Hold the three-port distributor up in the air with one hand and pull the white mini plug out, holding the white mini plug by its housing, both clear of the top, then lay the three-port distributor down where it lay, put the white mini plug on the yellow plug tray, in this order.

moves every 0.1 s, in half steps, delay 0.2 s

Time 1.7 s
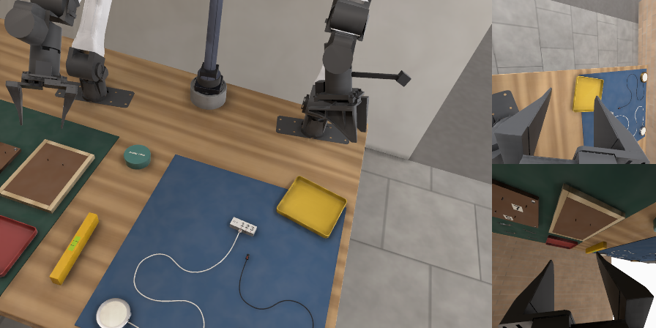C549 R410661408502566425593526525075 L581649409516583447449461423075

hold
R506500497500498500500 L500500498502498502500
R515500494502496500496 L498500496504494504500
R534500486506492499500 L495500491505484511500
R553498474508486499495 L491500487508474519500
R578498464510478497500 L486500482513464526500
R601500457512474497495 L479502475519454532500
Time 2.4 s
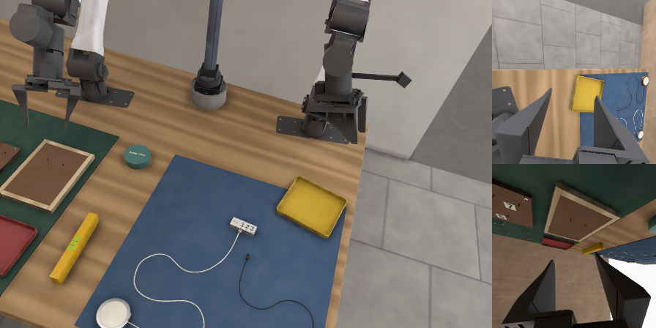C549 R414662406505568427592525530066 L581649408516585450456461419075

R618502455514470500500 L475504471522446537500
R626504456516470502495 L475506471524440539500
R631506458516470502500 L473506473526440537500
R638506457516470502495 L469510470528440537500
R638506455516472502500 L469508472528440537500
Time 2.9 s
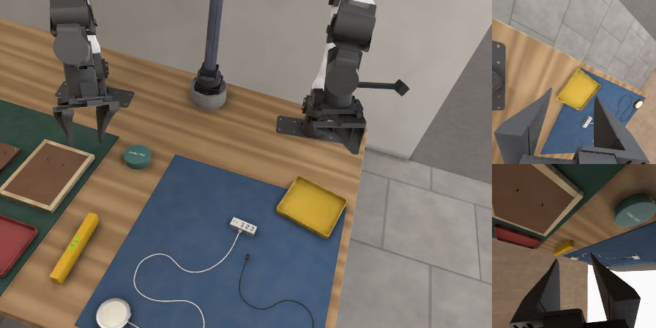C549 R439663397521576438583520552056 L576650401507595468502468405075

R634508454516472504495 L471506473526440537500
R632508454516472504500 L473502471526438537500
R630510456516474504497 L471502469526438537500
R630510454514474502500 L469500468526438537500
R630512454514474500500 L469502468526440537500
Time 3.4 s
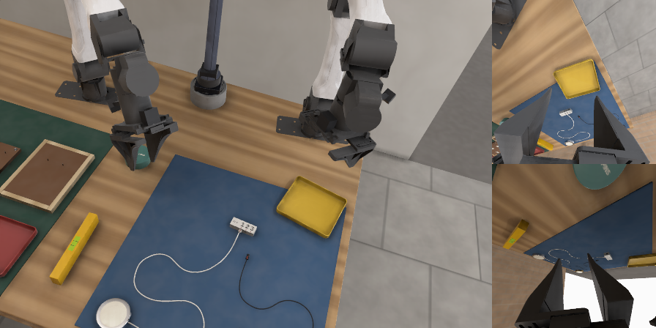C549 R471664386532582453568514572043 L569652394487598487552496415075

R628512456512472499500 L469500468524442537500
R628514456512472499500 L470500466526440539500
R617520463510472499500 L468500466526440539500
R602530469508476499500 L470502464526442537500
R579536481506482499500 L473500467525448533500
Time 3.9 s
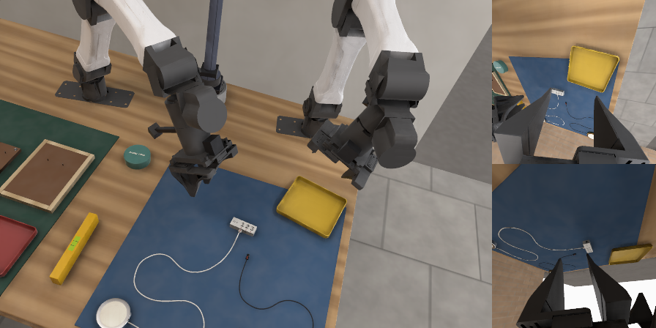C549 R501665374541585468552507585043 L562652386461592494582531451075

R560538487506486501500 L479500470521456528500
R537532494 L485498476514466522500
R521524496 L490498483508478515500
R508516501 L495500489505488509500
hold
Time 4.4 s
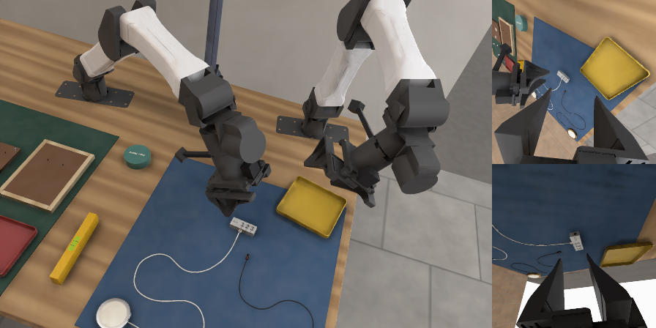C549 R516672370545586476542503591043 L556652379444582491583555488075

L500502496
hold
L500500496500498502500
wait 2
R506506503 L500502496
R506512503500496498500
R506522505
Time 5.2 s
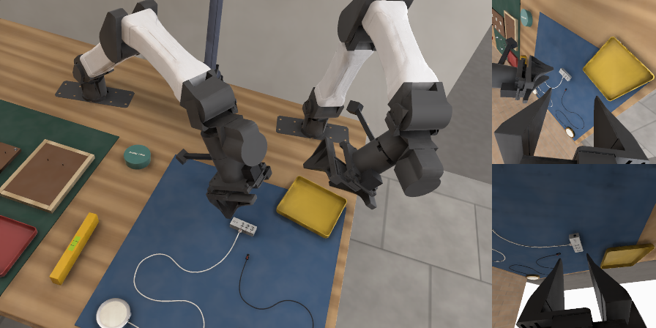C549 R516673370545586476542503591043 L556652379442581491581558492075

R507538509498494500500
R505544507496494500500
R508540505496494498500
R508532501
R506522501
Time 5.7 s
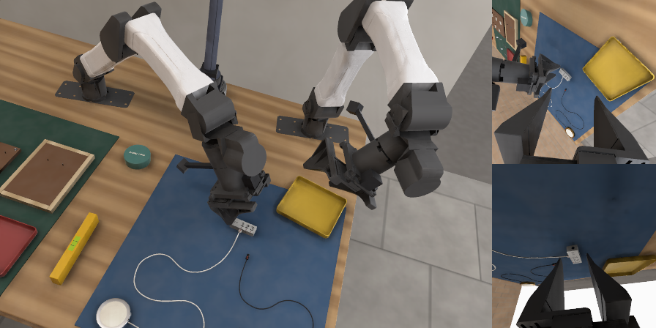C549 R517681371545586478539504592043 L556652379442581491581558492075

R504520500498498500500
R502518504
R502518504
hold
R502518504
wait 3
R504516500502498500495
R504514498500498500491
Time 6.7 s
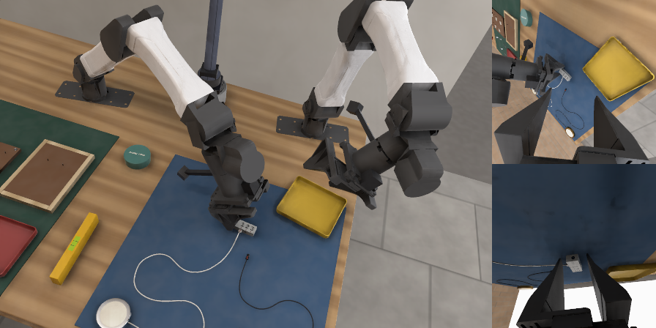C549 R518685371546585477538504592043 L556652379442581491581558492075

R508510497
R507508493
hold
R507506495
R505506494
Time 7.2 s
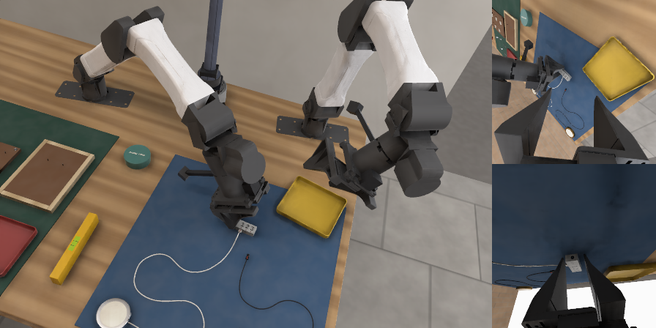C549 R518685370546586478538504592034 L556652379442581491581558492075

hold
R506508497498500500466
hold
hold
hold
hold
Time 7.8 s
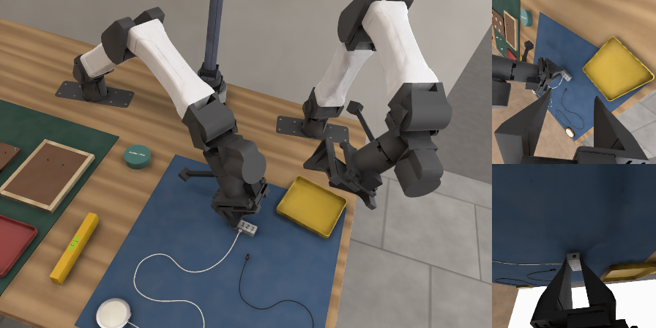C549 R519685370547585477538504592019 L556652379442581491581558492075

hold
R502504500 L492500495
R500498500 L483500490502500502490
R496490500500496498500 L467500486506500505500
R492480501501494494500 L450498482509500507481
R484466500499488488500 L434496479511500509500
R474454497496486479500 L424496474513502509488
R466448494493482473500 L417498471515502512500
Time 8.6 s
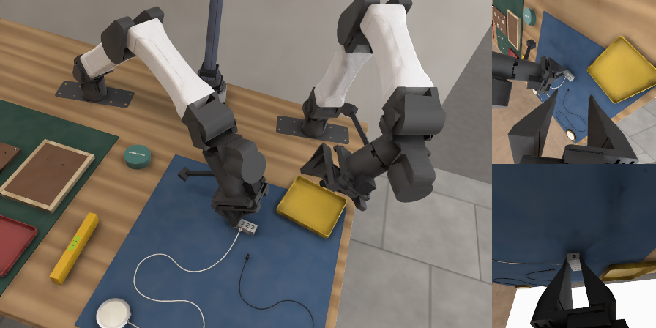C549 R518684370548585478536503593019 L551652377440580494580560494054

R462450496493478469500 L413500470515502512489
R460454498494476467500 L413498472515502512500
R458458499494476467500 L413496472515502510491
R458460501496476467500 L413496470515502510500
R456460499496476467500 L413498472515502510497
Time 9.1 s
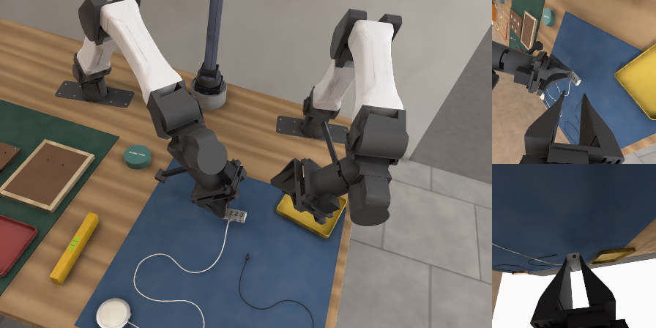C549 R510675369567573485523500597019 L532652370433574503575567500031

R456460499494476467500 L414500474517502512500
R456458499494476465500 L414500476517502510500
R458458499494476467500 L422504481515502508500
R458458499494476467500 L427510486511502507500
R460462502495478471500 L442514494509502505500
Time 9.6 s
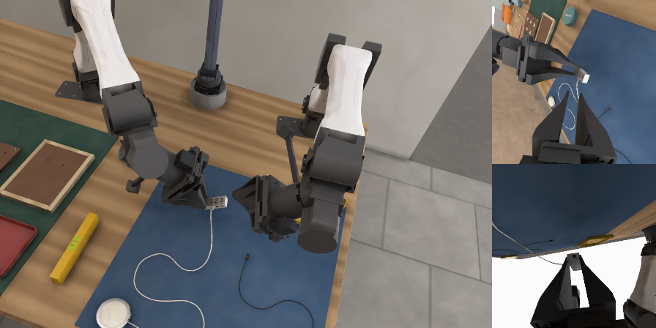C549 R500667369585553497504499600019 L512652363427568511569572507019

R466464500495482475500 L458516499
R476472497496488481500 L474514501
R486484498497492488500 L482510500
R492494499
L496508502
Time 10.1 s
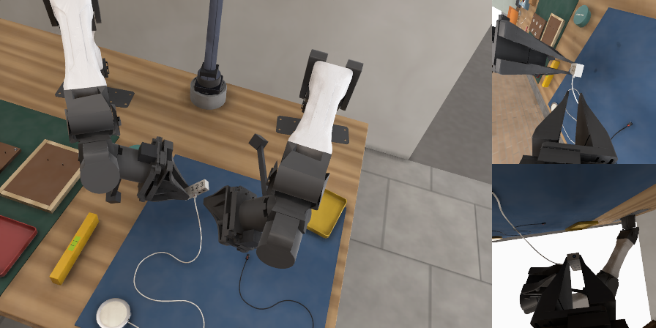C549 R491659369594534510488504599019 L500654361425565515566574510019

hold
hold
hold
L493506505502500502500
L491506509502500504500
L486504517497500508500
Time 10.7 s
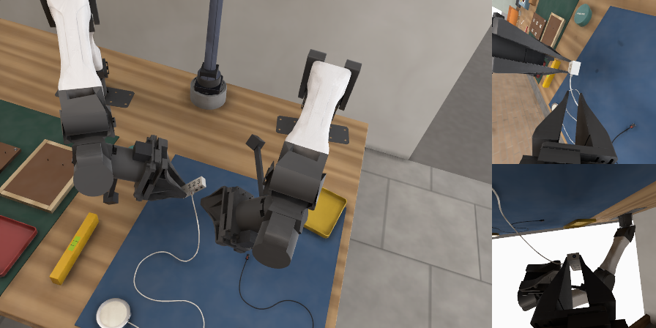C549 R490659369594532511487504599019 L499654361425565515566574510019

L480496520493500511500
L477490524491500513500
L477490522492500513500
L480498516
L483506508
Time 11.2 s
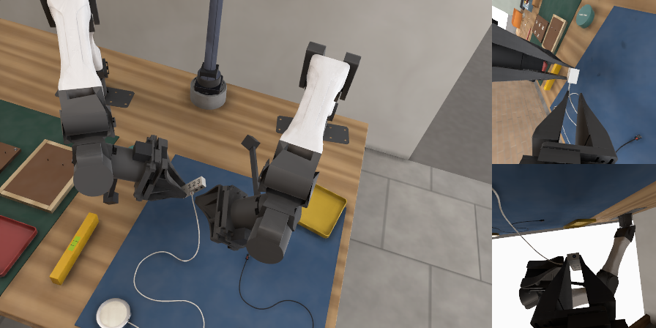C549 R490659369594532511487504599019 L495656364422561513562578508019

L485510504
L487508505
L489508505500500500500
L492506503
hold
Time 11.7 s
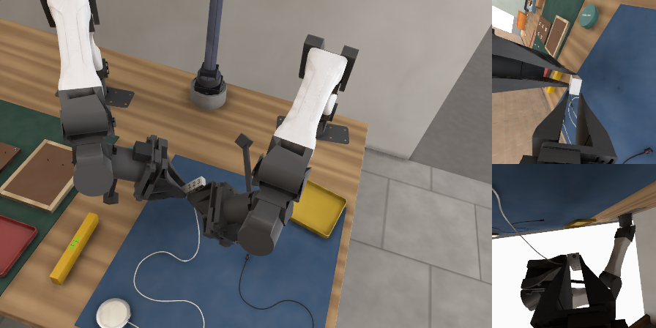C549 R490659369594532511487504599019 L492657366420558512559580507019

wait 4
L500498504
L501492506
L501488508
L501486510
hold
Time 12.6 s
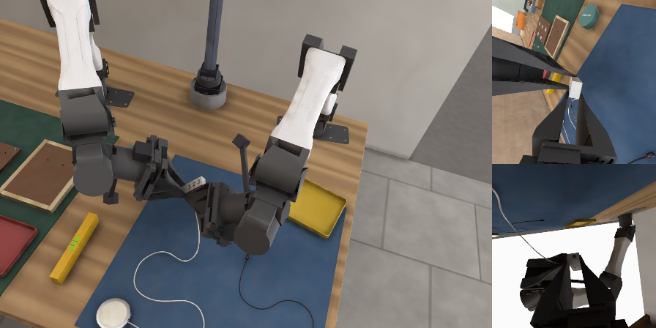C549 R490659369594532511487505599019 L491657366420558512559580507019

hold
L500496504
hold
hold
L500496504500500500481
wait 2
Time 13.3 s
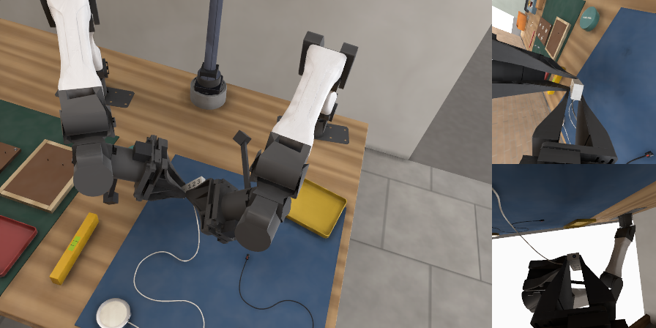C549 R490659369594532511487505599019 L491656367420558512559580507017

hold
hold
hold
R502498500500498496500 L502496500
R504498504504498496500 L503496494496498498500
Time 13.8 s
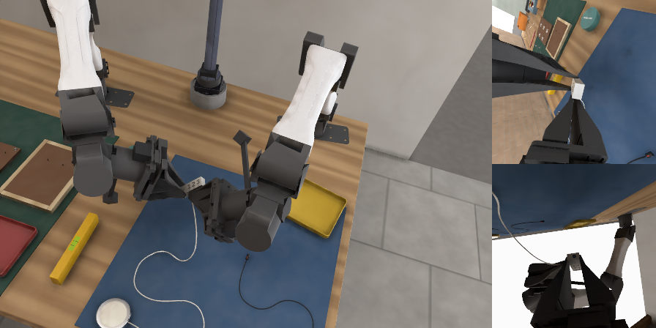C549 R490659369594533511487504599019 L491656367419558512559581508003

R505498511506498497500 L501496488492498497500
R500500516510498497500 L502498482490498499500
R502502522514496498500 L503498474488496499500
R503502530518496498500 L504498468484494498500
R504502539523496496500 L504498460482494498500
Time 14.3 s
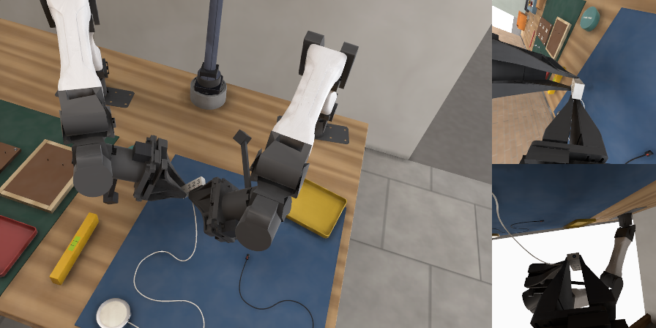C549 R491659370594532512486504599019 L492656366420558512559580508003

R505504545527494497500 L505498452478492500500
R506504553530494497500 L506498444476492499500
R508502559535492496500 L507498436474490499500
R509504561537492496500 L507498432472490501500
R511502566537492496500 L507498434472490501500
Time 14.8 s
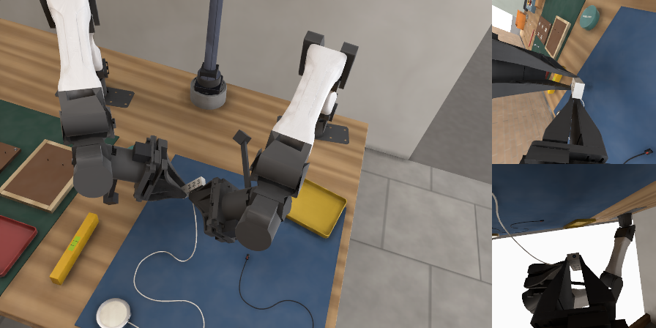C549 R491659370594532513486503599019 L492656366420559511560580507003

L506498450
hold
hold
L499508488
hold
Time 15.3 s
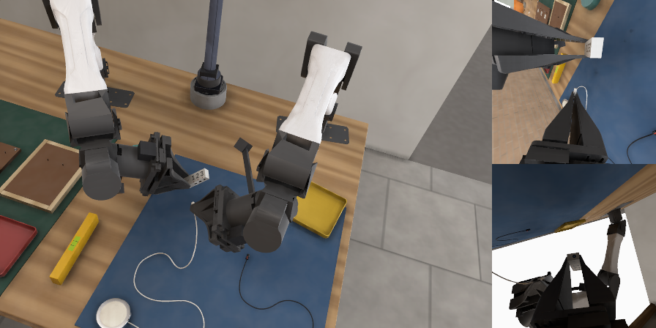C549 R492660377594530519483490598019 L493655359420560501560580501003

R505494511506500497500 L505508491496498498500
R509498509506502501500 L511508489495500493500
R518504504503506508500 L523512489491502491500
R528514497500512518500 L540512486488506485500
R537520492497518526500 L554514484484508480500
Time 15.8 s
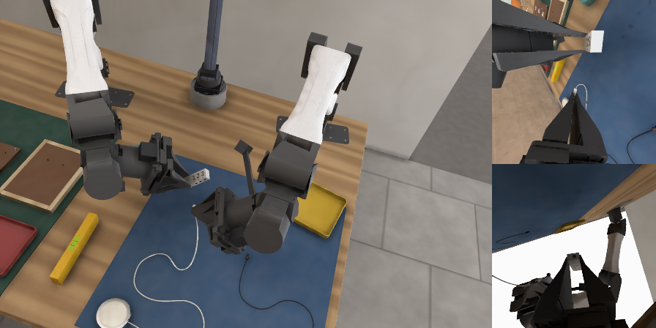C549 R493661378593530519485487598019 L494656357421561500561579498003

R542524489496520532500 L560510483480510478500
R544526487494522534500 L562512485481510476500
R542526487494522534500 L562512483483510476500
R542526485494524534500 L564512483483510476500
R544528481494524534500 L564512481481510476500
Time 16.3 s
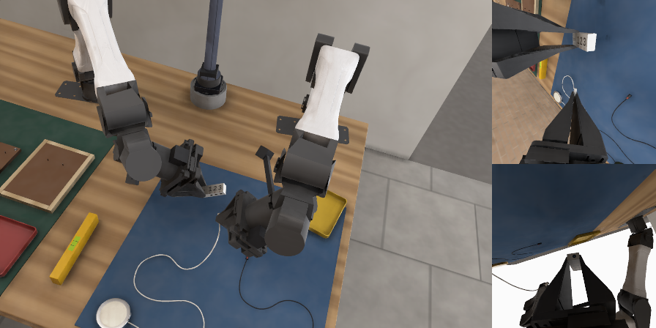C549 R501667376585552505503487599019 L507659354432573496573567483003

R544532483494522534500 L566514483481510476500
R542538485496522534500 L566510485481510476500
R542538487498522534500 L566504485481510476500
R542538487498522534500 L564502483480512478500
R540536488496522532500 L564504483480512478500
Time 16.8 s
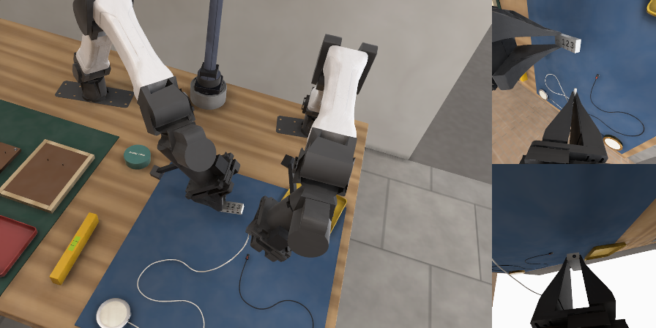C549 R511674372567573488523495597019 L522662350447584489582548468003

R531538491497518528500 L566506483479510475500
R523538494498512520500 L566504485479510475500
R514538498499506510500 L562504487480510478500
R508532501 L554504488484510482500
R504522498500502502500 L541502490488506485500
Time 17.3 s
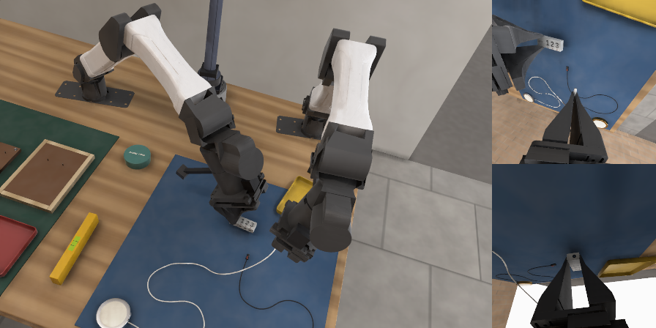C549 R518683370548585478537504593019 L537664347462590480585526455003

R502516500 L527500493491504491500
L515496496
hold
hold
hold
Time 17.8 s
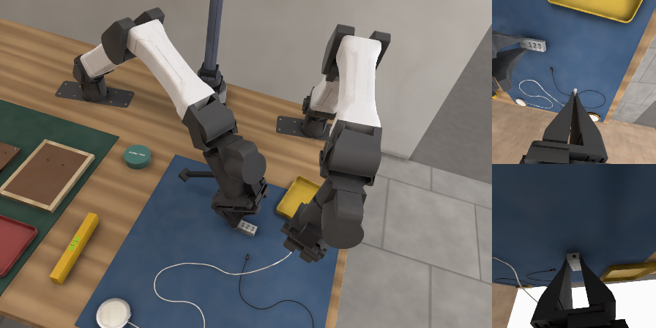C549 R519685370547585477537504593019 L544665345469592476585516450003

R500512500502500502521
hold
hold
R502512504
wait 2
R500506504
R498500504 L504496502496500498500
R493486507 L511498513493502493500
R488472515 L519500528487504489500
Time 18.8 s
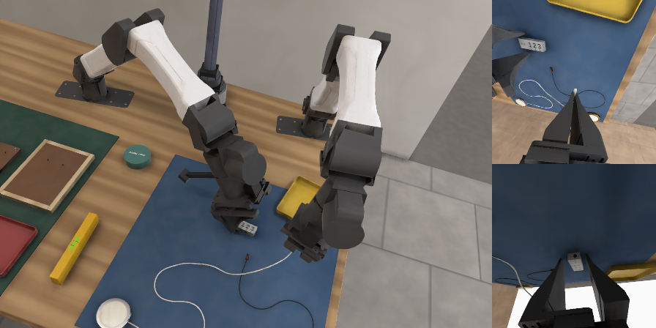C549 R519685369547585477537505593040 L544665345469592476585516450003

R477456524500500500500 L529504551482508482500
R466444530 L535506568479512475500
R455442539 L538510579475514471500
R449444543 L537512581473514469500
R445450546 L537516581475514471500
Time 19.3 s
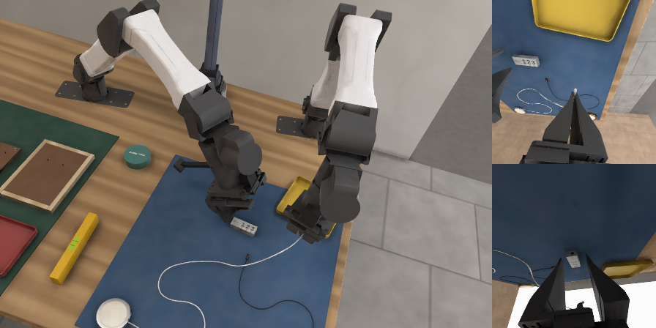C549 R514680373546586478538504593040 L548666354478592468584501445003

R443454546 L538518579477512473500
R440458548 L536524572480510478500
R440458550 L531530566484508484500
R442458548 L526536559491504491500
R447458544 L520538553
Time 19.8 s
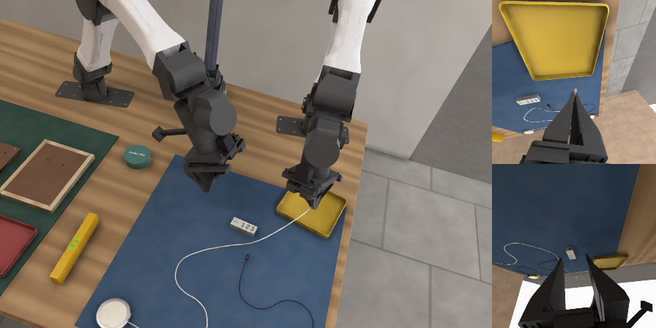C549 R502668383546586477538504592040 L557669373494588452575472440003

R458468534 L514532540
R469480523 L507522527
R483490512 L505510513
R491496507
L500500498498502500500
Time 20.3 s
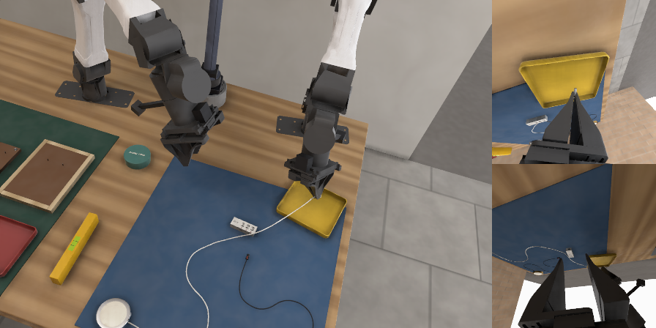C549 R491660391546586477538504592040 L561677385497586450573467439003

L498500498
hold
hold
L498504498
L494510495
L492518495502500500500
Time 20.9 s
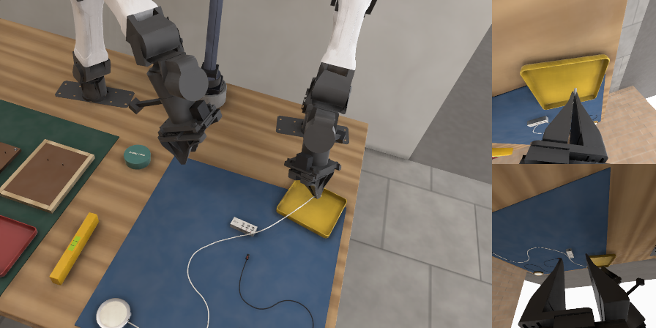C549 R490660392546586477538504592040 L561677385497586449572467439003

L492524497
L494524497
L496520500
L498516500
L500512500
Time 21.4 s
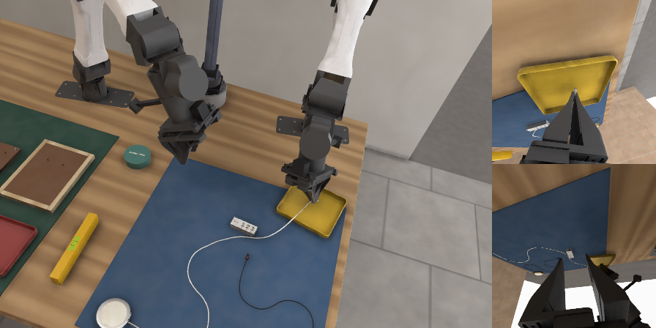C549 R490660392546586477538504592040 L560681384497586450572468439003

L500508500
hold
hold
L500504500500500498511
hold
hold
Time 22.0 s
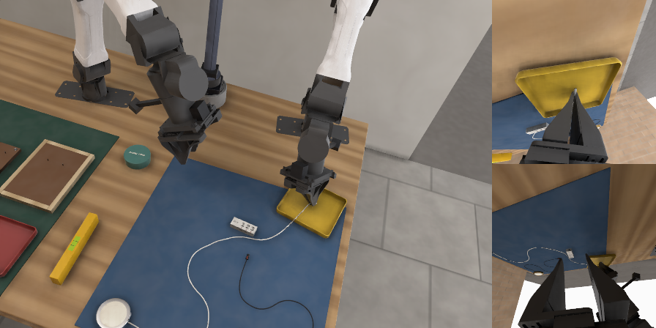C549 R490660392546586477538504592040 L560683384496586450572468439003

hold
L502502502
L502496502
L500488502
L500470500
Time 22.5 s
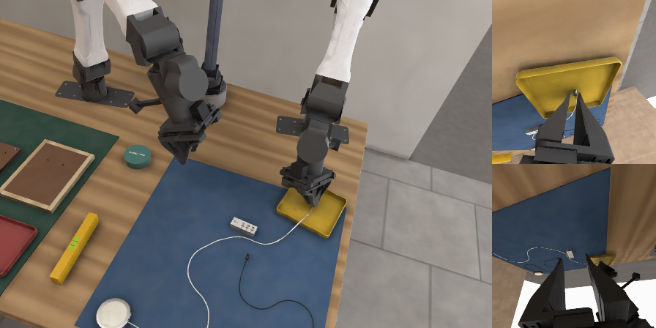C549 R490660392546586477538504592040 L560683384497586450572467439014

L502450496500500500509
L506430497
L514420498498500502511
L520414500
L520414500
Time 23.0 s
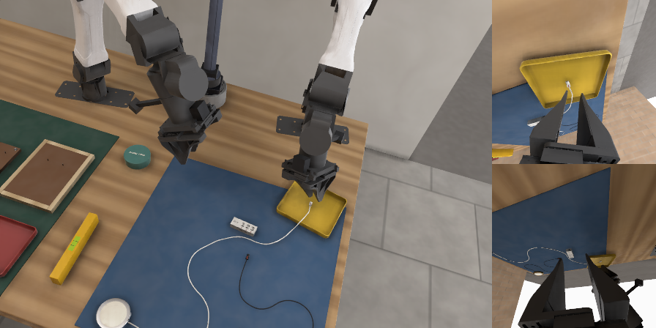C549 R490660392546586477538504592040 L560675384497587451572467439023

L514428502
L510448501
L506472503
L504486500500500500503
hold
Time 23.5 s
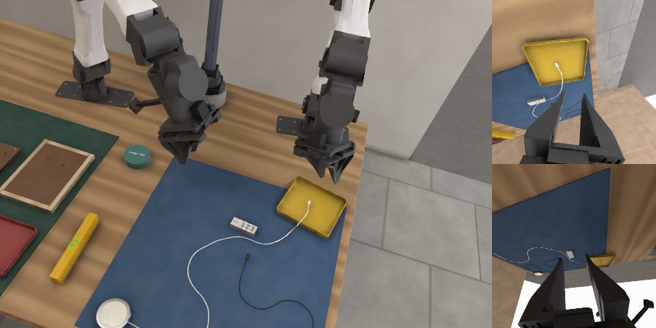C549 R490660392546586477538504592040 L564658384497587450572468439031

hold
hold
hold
hold
hold
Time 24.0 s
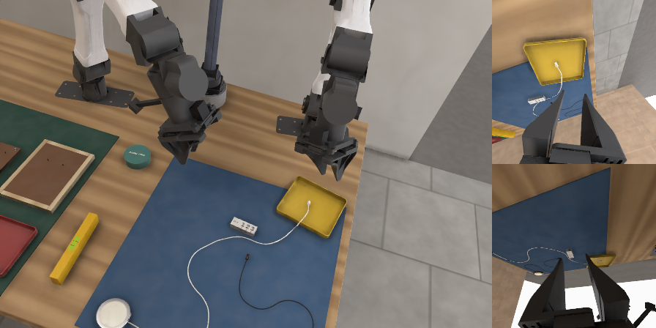C549 R490660392546586477538504592040 L564657384497587450572468439034

hold
hold
hold
hold
hold
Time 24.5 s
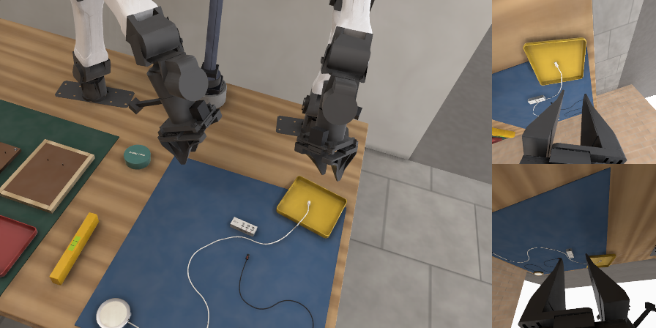C549 R490660392546586477538504592040 L564657384497587450572468439034

done
